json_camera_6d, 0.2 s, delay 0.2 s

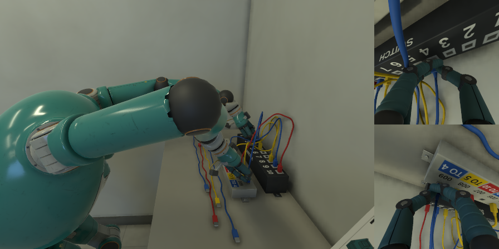R 205 182 716, 64 68 37, -44 -7 90, 0, tips 0 -8 144, 12 -5 141, -12 14 147. L 313 65 948, 61 78 15, 42 -48 77, 0, tips 0 6 143, 12 4 141, -12 -16 148. Base. Camera 479, -1 -94 -33
{"right": {"position": [0.205, 0.182, 0.716], "rotation": [-0.634, 0.732, -0.250, -0.438, -0.073, 0.896], "gripper": 0.000, "thumb": [0.000, -0.008, 0.144], "index": [0.012, -0.005, 0.141], "middle": [-0.012, 0.014, 0.147]}, "left": {"position": [0.313, 0.065, 0.948], "rotation": [-0.672, 0.411, 0.616, 0.418, -0.475, 0.774], "gripper": 0.000, "thumb": [0.000, 0.006, 0.143], "index": [0.012, 0.004, 0.141], "middle": [-0.012, -0.016, 0.148]}, "base": [0.000, 0.000, 0.000]}

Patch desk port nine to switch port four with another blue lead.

{"right": {"position": [0.207, 0.199, 0.722], "rotation": [-0.640, 0.726, -0.254, -0.439, -0.074, 0.895], "gripper": 0.000, "thumb": [0.000, 0.019, 0.128], "index": [0.012, -0.017, 0.133], "middle": [-0.012, -0.018, 0.129]}, "left": {"position": [0.314, 0.082, 0.955], "rotation": [-0.677, 0.405, 0.614, 0.419, -0.474, 0.774], "gripper": 0.000, "thumb": [0.000, -0.022, 0.124], "index": [0.012, 0.017, 0.133], "middle": [-0.012, 0.018, 0.131]}, "base": [0.000, 0.000, 0.000]}
